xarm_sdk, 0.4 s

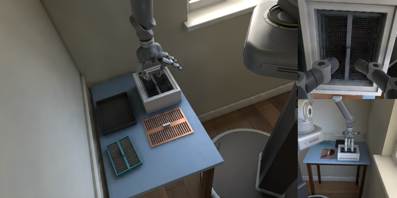R 541 0 131, 0 0 -100, -76 -65 0, 27, tips 0 -27 175, 30 124 157, 0 23 177, -30 124 157. Base. Camera 151 670 806, 38 -57 -73, -90 -39 -17
arm.set_servo_cartesian([541.0, 0.5, 130.8, -179.9, 0.1, -49.4])
arm.set_gripper_position(153)
arm.move_thumb(0.0, -27.4, 175.5)
arm.move_index(30.3, 124.2, 157.0)
arm.move_middle(0.0, 23.3, 177.5)
arm.move_ring(-30.3, 124.2, 157.0)
base.move(0.0, 0.0, 0.0)

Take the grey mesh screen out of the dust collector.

arm.set_servo_cartesian([541.1, 0.6, 126.7, -179.9, 0.1, -49.4])
arm.set_gripper_position(0)
arm.move_thumb(0.0, -16.6, 172.7)
arm.move_index(30.3, 120.6, 159.9)
arm.move_middle(0.0, 8.2, 172.8)
arm.move_ring(-30.3, 120.6, 159.9)
base.move(0.3, 0.0, 0.0)
